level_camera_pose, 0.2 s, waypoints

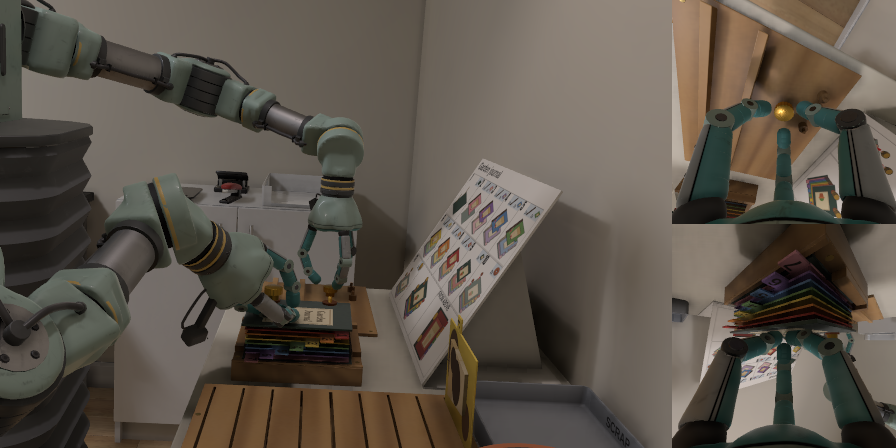R -46 279 902, 56 58 60, -44 -40 80, 5, tips 0 -11 146, 9 5 147, -9 5 146. L 12 329 1257, -1 100 0, 58 1 82, 34, tips 0 25 146, 22 -12 146, -22 -13 146. Base. Camera 1168, 1 18 98, 100 -6 0
R488570475556558560456460580005t500500500i500500500m500500500 L503582564499600500558501582034t500500500i500500500m500500500 B500500500

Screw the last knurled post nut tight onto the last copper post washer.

R489570475556558560456460580008t500495502i501500500 L503586564499600500559501581033t500499500
